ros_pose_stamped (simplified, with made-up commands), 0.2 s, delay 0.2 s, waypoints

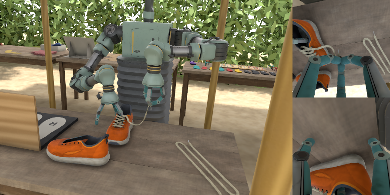R 400 -87 25, 8 15 -98, -54 84 9, 142, tips 0 -82 147, 71 41 147, -71 41 146. L 481 133 163, 0 0 -100, -37 93 0, 0, tips 0 6 134, 8 -5 134, -6 -4 134. Base. Camera 1478 313 535, -93 -19 -32, -22 97 5
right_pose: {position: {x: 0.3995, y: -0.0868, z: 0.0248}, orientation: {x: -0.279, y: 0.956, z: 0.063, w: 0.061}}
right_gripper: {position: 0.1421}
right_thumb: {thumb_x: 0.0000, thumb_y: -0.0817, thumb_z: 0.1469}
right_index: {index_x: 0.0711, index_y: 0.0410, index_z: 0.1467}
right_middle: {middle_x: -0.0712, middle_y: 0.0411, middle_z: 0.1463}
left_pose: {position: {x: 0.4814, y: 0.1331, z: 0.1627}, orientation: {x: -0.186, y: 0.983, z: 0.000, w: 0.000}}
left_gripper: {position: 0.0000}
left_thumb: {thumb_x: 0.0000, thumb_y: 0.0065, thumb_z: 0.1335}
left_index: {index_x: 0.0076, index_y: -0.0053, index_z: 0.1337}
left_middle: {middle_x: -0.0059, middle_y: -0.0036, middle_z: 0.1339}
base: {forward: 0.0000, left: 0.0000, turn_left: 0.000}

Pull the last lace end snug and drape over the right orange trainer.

right_pose: {position: {x: 0.3992, y: -0.0880, z: 0.0223}, orientation: {x: -0.273, y: 0.959, z: 0.054, w: 0.054}}
right_gripper: {position: 0.1334}
right_thumb: {thumb_x: 0.0000, thumb_y: -0.0825, thumb_z: 0.1466}
right_index: {index_x: 0.0711, index_y: 0.0409, index_z: 0.1467}
right_middle: {middle_x: -0.0639, middle_y: 0.0361, middle_z: 0.1491}
left_pose: {position: {x: 0.4900, y: 0.1167, z: 0.2265}, orientation: {x: -0.156, y: 0.988, z: 0.000, w: 0.000}}
left_gripper: {position: 0.0003}
left_thumb: {thumb_x: 0.0000, thumb_y: 0.0014, thumb_z: 0.1304}
left_index: {index_x: 0.0001, index_y: 0.0001, index_z: 0.1286}
left_middle: {middle_x: 0.0012, middle_y: 0.0008, middle_z: 0.1280}
base: {forward: 0.0002, left: 0.0000, turn_left: 0.000}
